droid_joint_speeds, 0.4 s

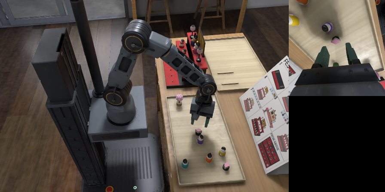R joints 16 15 118 -17 51 106, 413 -149 72, -10 -21 -97, -93 36 1, 48. Torso joints 349. Base. Camera 175 -831 962, 0 70 -72, 100 -6 -6

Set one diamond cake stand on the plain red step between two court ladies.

[0.03, 0.05, 0.00, -0.03, -0.05, 0.08, 0.49, 0.000, 0.000, 0.000, 0.000]
